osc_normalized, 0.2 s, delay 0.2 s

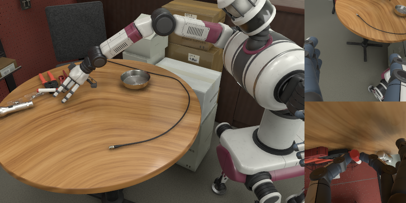R 983 -333 789, 73 -13 -68, 21 98 3, 12, tips 0 -16 144, 23 79 145, 0 14 146, -23 87 142. L 370 407 1040, 69 -50 -52, -58 -81 2, 126, tips 0 76 145, 23 -74 147, 0 -74 147, -23 -74 147. Camera 829 780 1464, -19 -79 -58, -97 23 1

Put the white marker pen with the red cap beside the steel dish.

[0.023, -0.029, -0.012, -0.011, 0.008, -0.226, 1.00, 0.000, 0.000, 0.000, 0.000, 0.000, 0.000, 0.000, 0.000, 0.000, 0.000, 0.000, 0.000, -0.004, 0.006, 0.000, 0.000, 0.000, 0.001, -1.00, 0.000, 0.000, 0.000, 0.000, 0.000, 0.000, 0.000, 0.000, 0.000, 0.000, 0.000, 0.000]
